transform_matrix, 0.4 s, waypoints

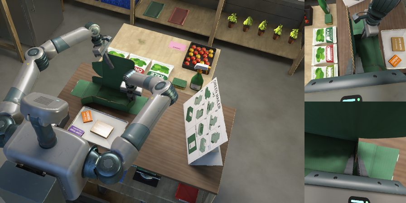R 706 -100 19, 16 1 -99, 5 -100 0, 13. L 776 61 199, -1 -43 -90, -100 -2 3, 2. Base. Camera -430 -503 1529, 61 15 -78, 32 -95 7
right matrix: 0.986 0.051 0.159 0.706 0.050 -0.999 0.007 -0.100 0.159 0.001 -0.987 0.019; gripper: 0.013
left matrix: 0.034 -0.999 -0.014 0.776 -0.904 -0.024 -0.426 0.061 0.425 0.027 -0.905 0.199; gripper: 0.002
base: 0.000 0.000 0.000

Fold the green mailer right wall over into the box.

right matrix: 0.987 0.041 0.155 0.707 0.041 -0.999 0.006 -0.099 0.155 0.000 -0.988 0.026
left matrix: 0.041 -0.999 -0.021 0.776 -0.906 -0.028 -0.423 0.058 0.422 0.036 -0.906 0.184; gripper: 0.000
base: 0.001 0.000 0.000
